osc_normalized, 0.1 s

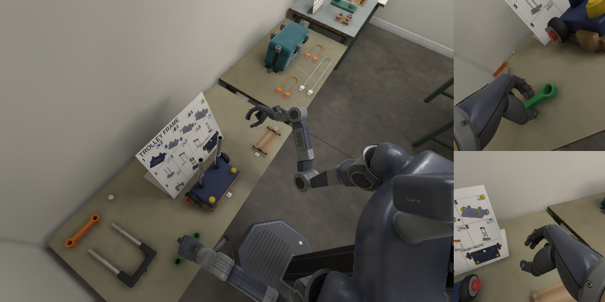R 559 -330 161, 37 52 -76, 82 -58 0, 34, tips 15 22 125, 24 71 125, 6 72 125, -10 40 66, -22 39 60. L 449 282 19, 16 11 -98, -99 0 -16, 30, tips 15 -24 124, 23 -70 126, 6 -70 126, -10 -40 66, -22 -39 59. Base. Camera 345 329 1016, 21 -45 -87, -81 -57 10

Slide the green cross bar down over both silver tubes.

[0.000, 0.000, 0.000, 0.000, 0.000, 0.000, 0.29, 0.000, 0.000, 0.000, 0.000, 0.000, 0.000, 0.000, 0.000, 0.000, 0.000, 0.000, 0.000, 0.000, 0.000, 0.000, 0.000, 0.000, 0.000, 0.000, 0.000, 0.000, 0.39, -0.001, -0.014, 0.000, 0.000, 0.013, -0.002, 0.000, 0.016, 0.000, 0.000, 0.000, 0.000, 0.000, 0.000, 0.000, 0.000, 0.000, 0.000]
